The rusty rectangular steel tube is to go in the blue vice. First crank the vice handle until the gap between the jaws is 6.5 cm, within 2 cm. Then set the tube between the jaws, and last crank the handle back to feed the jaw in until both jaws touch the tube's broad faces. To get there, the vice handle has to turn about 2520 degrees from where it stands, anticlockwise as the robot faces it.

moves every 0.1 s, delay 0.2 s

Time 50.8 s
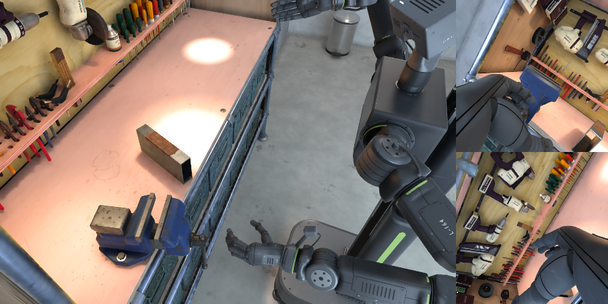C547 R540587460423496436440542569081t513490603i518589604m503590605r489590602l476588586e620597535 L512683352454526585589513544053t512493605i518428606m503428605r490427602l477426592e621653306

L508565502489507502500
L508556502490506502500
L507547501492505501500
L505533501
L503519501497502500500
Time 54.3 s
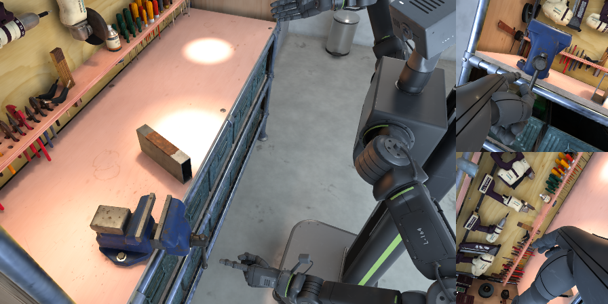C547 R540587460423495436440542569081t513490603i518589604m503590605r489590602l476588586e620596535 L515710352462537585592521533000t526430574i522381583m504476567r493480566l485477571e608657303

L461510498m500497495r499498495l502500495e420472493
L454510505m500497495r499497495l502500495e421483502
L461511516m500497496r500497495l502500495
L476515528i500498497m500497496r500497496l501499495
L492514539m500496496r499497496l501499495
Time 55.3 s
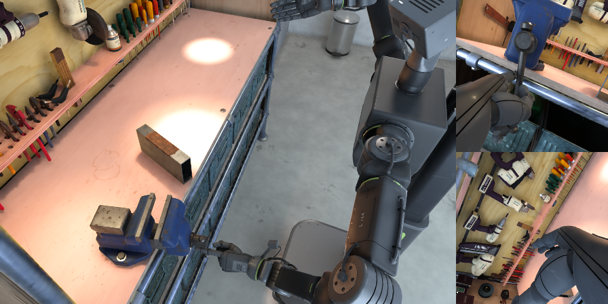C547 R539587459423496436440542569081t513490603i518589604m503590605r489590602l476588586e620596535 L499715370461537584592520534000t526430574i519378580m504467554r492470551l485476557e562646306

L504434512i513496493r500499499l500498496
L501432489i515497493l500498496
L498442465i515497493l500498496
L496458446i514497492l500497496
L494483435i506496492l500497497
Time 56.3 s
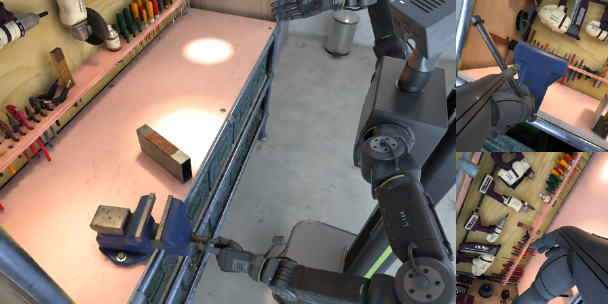C547 R540587460423495436440542568081t513490603i518589604m503590605r489590602l476588586e620596535 L497696352462537585592521532000t526430574i525373573m504466553r492468549l482469546e583636300

L506555529i487502502e441521515
L509542548i492502502
L511521559i501504505
L511498564i511505508
L510473558i513507510
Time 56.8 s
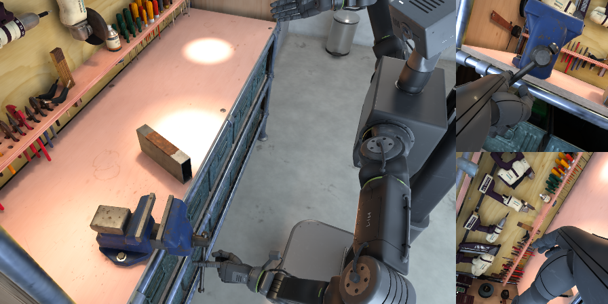C547 R539587460423496436440542569081t513490603i518589604m503590605r489590602l476588586e620596535 L499716362462536585592521533000t526430574i513375574m504466553r492468549l482468546e563644305

L509451548i513511513
L507437527i513509509
L504431504i513505504
L501437479i514500497
L498449458i512494491
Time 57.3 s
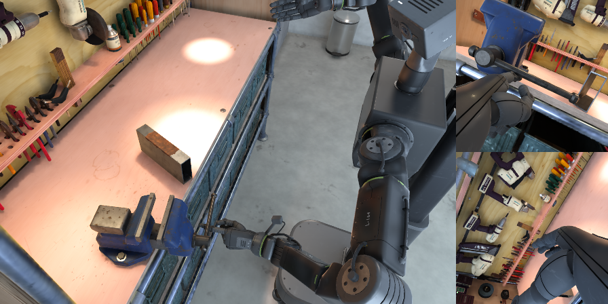C547 R539587460423495436440542569081t513490603i518589604m503590605r489590602l476588586e620596535 L501701377462537585592519534000t526430574i523387589m504466553r492468549l482468546e569640303

L495471442i505492490
L493494433i495486485
L493520436i488487484
L495541446i487489486
L498557468i486495492
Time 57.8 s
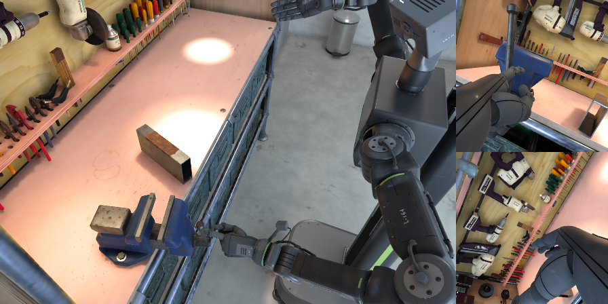C547 R540587460423495436440542568081t513490603i518589604m503590605r489590602l476588586e620596535 L499690358462537585592521532000t526430574i529376576m504466553r492468549l482468546e585633300

L501564490i486500498
L505561515i489504504
L508552537i495508510
L510532553i504513516
L511512563i513513515
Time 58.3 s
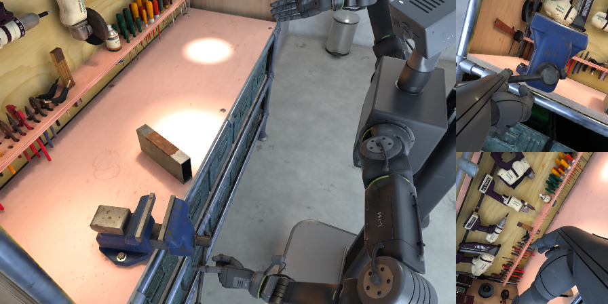C547 R539587460423496436440542569081t513490603i518589604m503590605r489590602l476588586e620596535 L499713355462536585592521532000t526430574i513375574m504466553r492468549l482468546e569641303

L511486563i513512513
L511463557i512510510
L509444539i513505504
L507433518i514498497
L503432493i513491488
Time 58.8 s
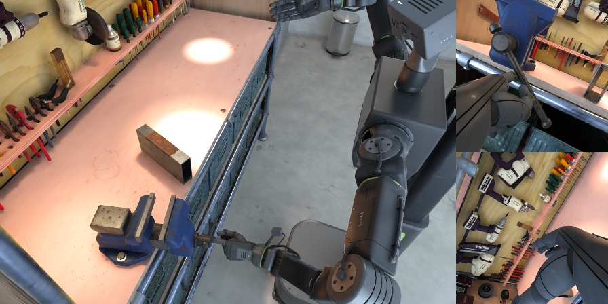C547 R539587460423496436440542569081t513490603i518589604m503590605r489590602l476588586e620596535 L502709376461537584592519534000t526430574i523388590m504466553r492468549l482468546e564643305

L500439471i509488485
L496457452i500488485
L494478438i490488484
L494504435i487492489
L494527439i486495492
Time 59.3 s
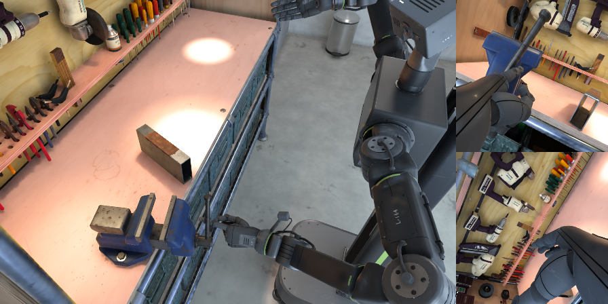C547 R540587460423495436440542568081t513490603i518589604m503590605r489590602l476588586e620596535 L501689366462537585592521532000t526430574i529377578m504466553r492468549l482468546e584633300

L497547455i486498495
L500560475i489502501
L503562501i496506507
L506558524i505510513
L507545540i512514515
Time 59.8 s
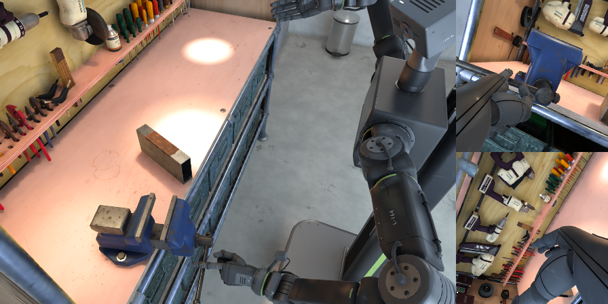C547 R539587460423496436440542568081t513490603i518589604m503590605r489590602l476588586e620596535 L500706350462536585592521532000t526430574i514375574m504466553r492468549l482468546e576637301

L509529548i513512513
L508514541i512510510
L506505528i512507506
Li508502502
Li502496495
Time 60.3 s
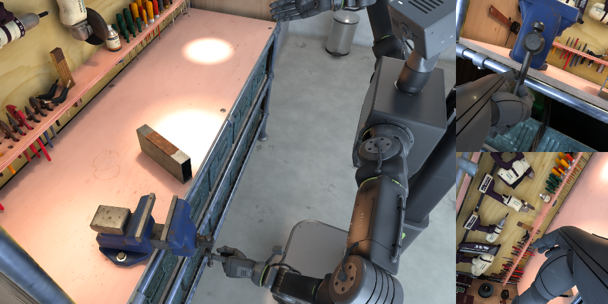C547 R539587460423496436440542569081t513490603i518589604m503590605r489590602l476588586e620596535 L502718364462537585592520533000t526430574i527385587m504466553r492468549l482468546e562645306

Li494491490
Li487494492
L502497502i486494492
L502493512i493496493
L503487526i502499498
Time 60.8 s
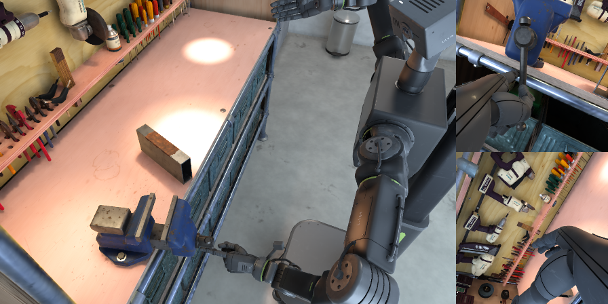C547 R540587460423495436440542569081t513490603i518589604m503590605r489590602l476588586e620596535 L502718366462537585592521533000t526430574i519378580m504466553r492468549l482468546e561645306

L505473536i506502502
L506456539i510501502
L505441527i514499498
Re501500500 L504431509i515496493e544470486
L501434484i515496493e555465486
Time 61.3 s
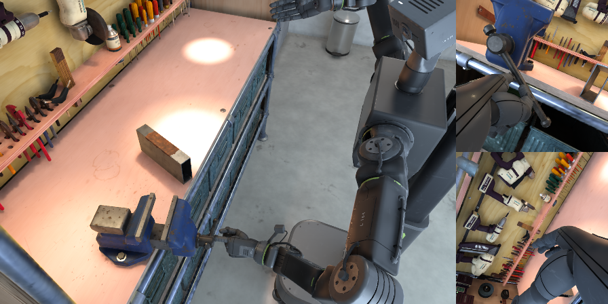C547 R539587459423496436440542569081t513490603i518589604m503590605r489590602l476588586e620596535 L503708376461537584592519534000t526430574i518379581m504466553r492468549l482468546e565643304

L498444462i515497493e559465489
L496465444i511497493
L494488433i503496493
L494515435i490496494
L495537443i486498499
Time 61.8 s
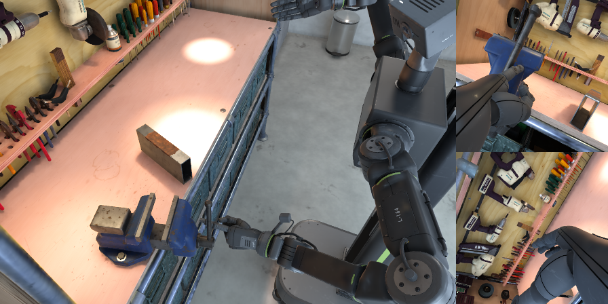C547 R540587460423495436440542568081t513490603i518589604m503590605r489590602l476588586e620596535 L502689364462537585592521532000t526430574i535378577m504466553r492468549l482468546e584631300

L498555464i485503504
L500564487i485507509
L504562513i485507508
L507554536
L510534554i497504505
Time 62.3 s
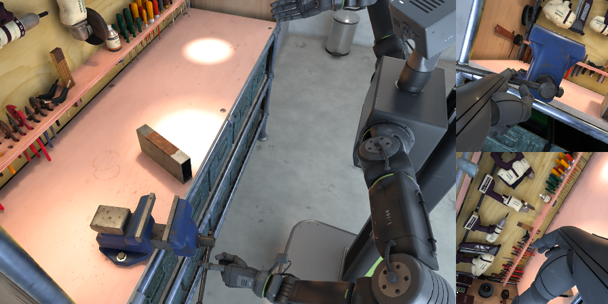C547 R539587460423496436440542569081t513490603i518589604m503590605r489590602l476588586e620596535 L501708351462536585592521532000t526430574i516381582m504466553r492468549l482468546e573637302

L511513564i506502503
L511488563i514501501
L510464557i514498497
L508445539i515496493
R503499502 L506432518i515497493
